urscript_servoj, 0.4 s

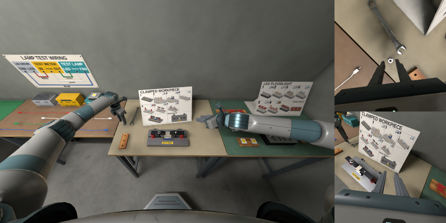R joints 64 62 -91 130 -153 49 58, 579 -213 228, 62 35 -70, 50 -87 0, 28. L joints 54 36 -64 62 -117 80 -10, 692 366 47, -1 0 -100, -55 -84 0, 39. Torso joints 930. Base. Head 0 48. Camera 135 0 793, 67 0 -75, 0 -100 0
servoj([1.1190, 1.0855, -1.5874, 2.2683, -2.6633, 0.8513, 1.0042]) # right
rq_move(199) # right
servoj([0.9480, 0.6228, -1.1225, 1.0897, -2.0369, 1.3938, -0.1821]) # left
rq_move(178) # left
set_torso([0.930])
set_base([0.000, 0.000, 0.0000])
set_head([-0.0026, 0.8381])

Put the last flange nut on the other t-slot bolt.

servoj([0.9274, 0.5907, -1.1318, 1.0215, -2.0498, 1.3420, -0.2065]) # left
